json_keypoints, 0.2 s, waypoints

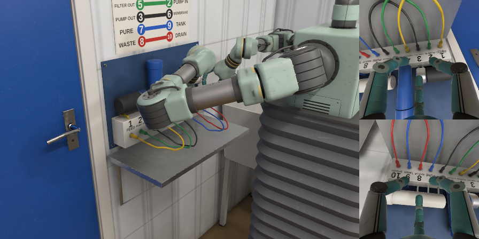R 534 -112 212, 61 0 -79, 31 92 23, 48, tips 0 -32 147, 28 16 147, -28 16 147. L 537 149 212, 61 0 -79, -29 93 -22, 48, tips 0 32 147, 28 -16 146, -28 -16 146. Base. Camera -231 987 628, 60 -70 -39, -76 -65 -1
{"right": {"points": [460.6, -111.8, 306.3, 523.9, -143.8, 203.7, 544.8, -80.7, 219.6], "thumb": [0.0, -32.2, 146.6], "index": [28.0, 16.3, 146.6], "middle": [-27.6, 16.0, 146.8]}, "left": {"points": [463.4, 149.0, 307.0, 527.0, 180.8, 204.4, 546.7, 117.0, 219.7], "thumb": [0.0, 32.3, 146.8], "index": [28.2, -16.4, 146.5], "middle": [-27.6, -15.9, 146.2]}, "base": [0.0, 0.0, 0.000]}

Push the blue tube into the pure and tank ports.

{"done": true}
